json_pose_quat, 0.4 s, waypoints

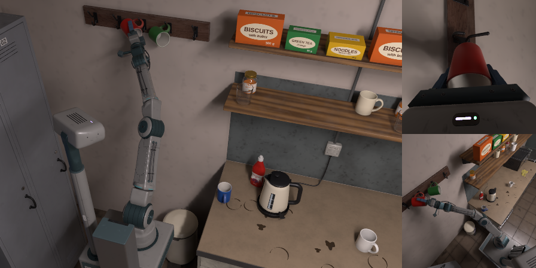R 763 287 830, 79 50 36, -44 5 90, 79. Camera -873 -503 1577, 76 19 -62, 27 -96 3
{"arm": {"position": [0.763, 0.287, 0.830], "rotation": [0.494, 0.203, 0.528, 0.660], "gripper": 0.079}}

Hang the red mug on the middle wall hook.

{"arm": {"position": [0.765, 0.288, 0.825], "rotation": [0.492, 0.207, 0.534, 0.656], "gripper": 0.069}}
